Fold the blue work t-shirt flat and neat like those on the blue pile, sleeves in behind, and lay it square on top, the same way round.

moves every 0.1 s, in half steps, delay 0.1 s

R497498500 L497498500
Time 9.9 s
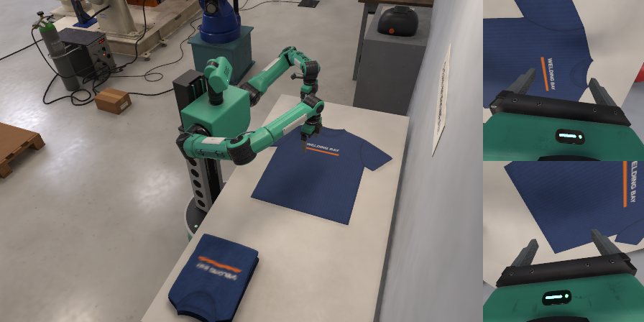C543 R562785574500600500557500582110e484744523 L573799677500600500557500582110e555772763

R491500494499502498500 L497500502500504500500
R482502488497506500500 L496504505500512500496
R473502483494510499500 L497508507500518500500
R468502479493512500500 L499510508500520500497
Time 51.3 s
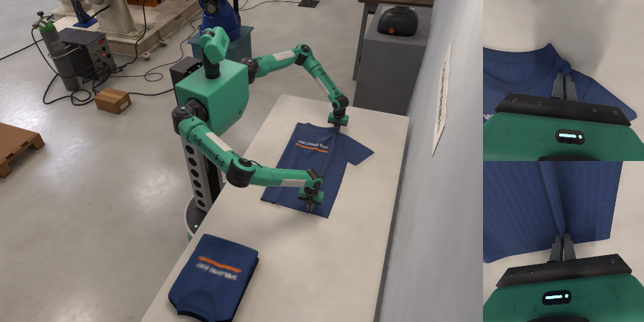C543 R562859536501600500592499460005e482760509 L621857679501600499592499460004e570762747

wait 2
R493496500 L492494503
R490486500 L492486506
R490478500 L493476505
R490472503 L492470503
R488470504 L490468503
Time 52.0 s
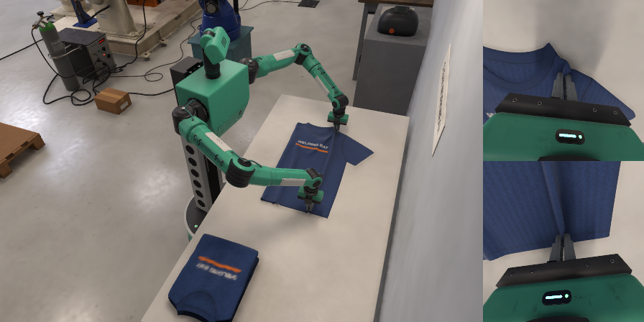C543 R561856536501600500592499460005e481759508 L620855680501600500592499460004e569761749

R485468503 L488468504
R485464503501500502500 L486464505501500502500
R483460507e497474495 L485460506
R479458508501500502500 L481456508501500502500
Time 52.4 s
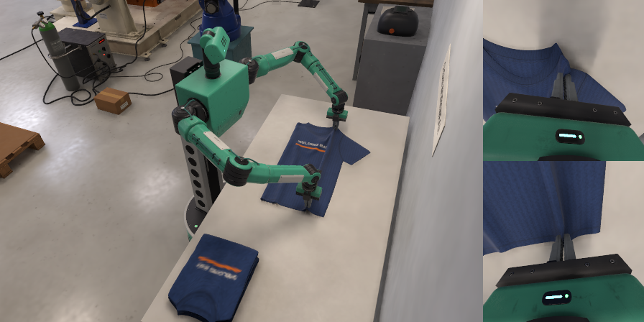C543 R558850537500600500592500460005e479754506 L618848680500600500592500460004e567759751

R476454507500500503500 L477454509501500502500
R473452510 L474450511501500502500
R471448511502500503500 L472448513502500503500
R468448510 L469448512
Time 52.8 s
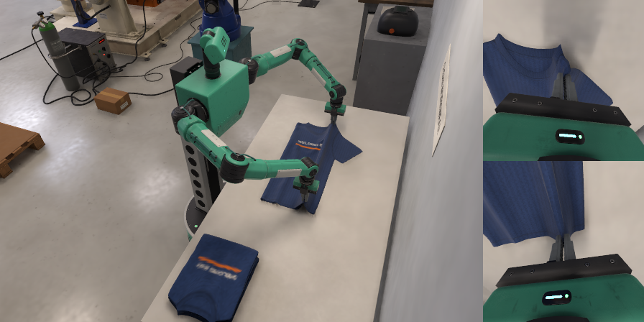C543 R554841539499600500592501460005e476747504 L613839682499600501592501460004e564756756

R469446512 L467446512
R466450514501500502500 L468446513501500502500
R466450514502500503500 L468448513501500504500
R467454512 L468452513
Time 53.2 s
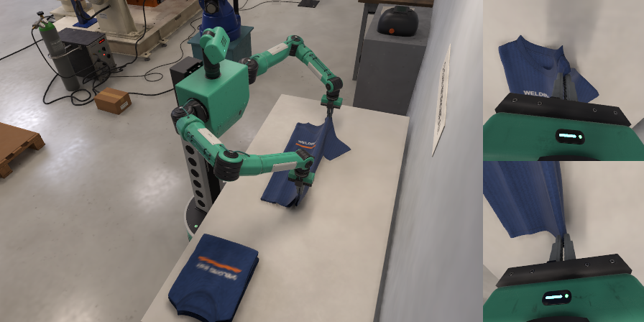C543 R548830542498600501592503460005e471741501 L607828685498600501591503460004e559753761

R468454513500500503500e484468494 L468454513
R466456514501500504500 L468456513501500502500
R466458514 L466460514502500503500
R467462512 L468460513502500503500
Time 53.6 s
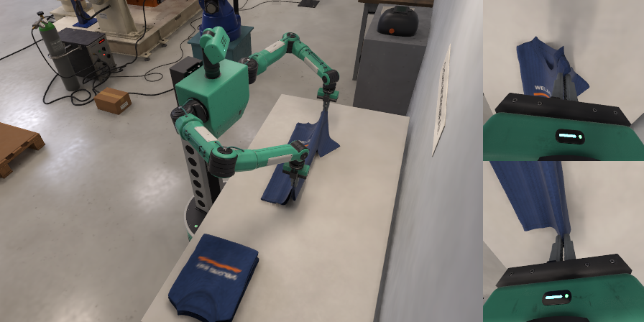C543 R541820545495600502592505460005e467735499 L601819688496600502591504460004e554751765

R465464513502500503500 L468460513502500503500
R465464513 L465462513
R466464514502500503500 L463464514502500503500
R464466516 L463466514
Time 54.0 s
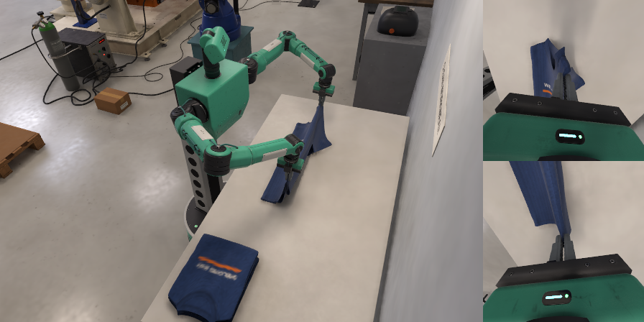C543 R534813547494600503591507460005e462731497 L594811691494600503591507460004e549749769

R463468514500500503500 L464466516501498504500
R463472514501500504500 L466468514
R463472514e483480497 L466472514502500503500e481504511
R465476513 L465476513
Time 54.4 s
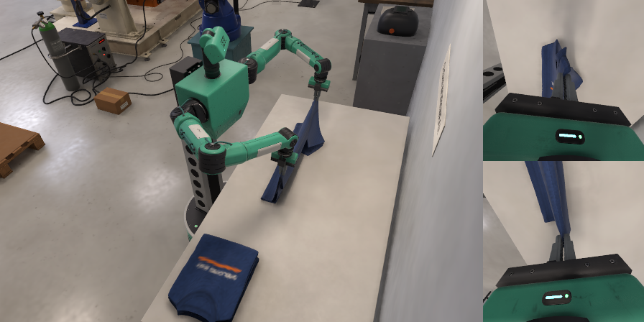C543 R527806551492600503591509460005e458727496 L587804694492600503591509460004e544748772

R465478513501500502500 L465476513501500502500
R466478514502500503500 L464478516
R466480514 L466478514501500502500
R465482513 L466480514
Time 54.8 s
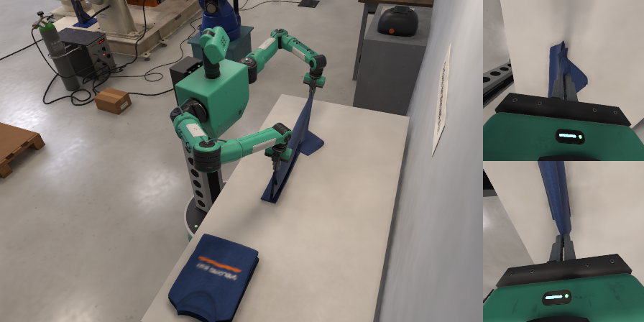C543 R521801554490599504591511460005e454724495 L580800697491599504591510460004e539748776

R465482513501500502500 L467480512500500503500
R466482514 L465482513501500502500
R466484514500500503500 L465484513502500503500
R465488513 L466486514
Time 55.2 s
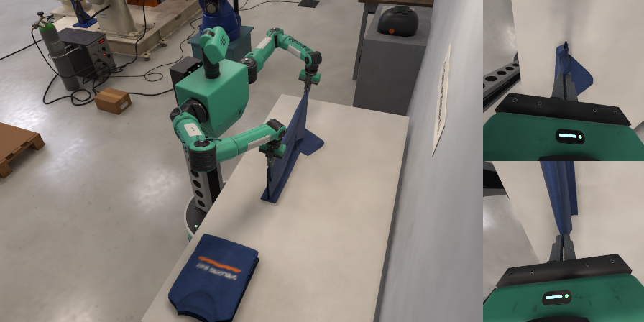C543 R514798557489599505591512460005e450722495 L573796700489599505591512460004e534748778

R468490513501500502500e487490499 L469486512
R479492508 L479490508501500502500
R490496503501500502500
hold
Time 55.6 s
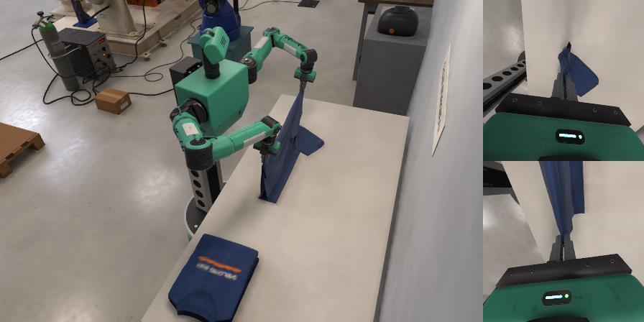C543 R508796559488599505591513460005e448721494 L567794703488599505591513460004e529748780

hold
hold
L496498501
L494498502
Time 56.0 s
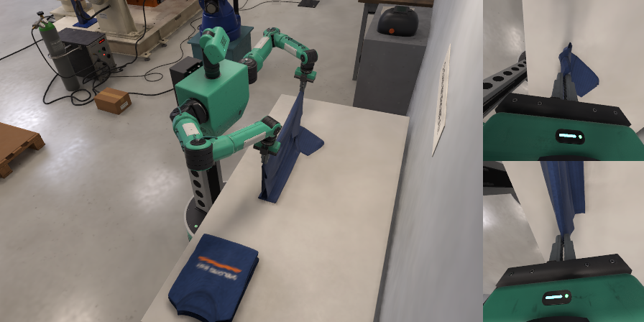C543 R508796559487599505591514460005e448721494 L568794703488599506591514460004e529748780

R494496499 L494496502
L494496502
R496498501
hold
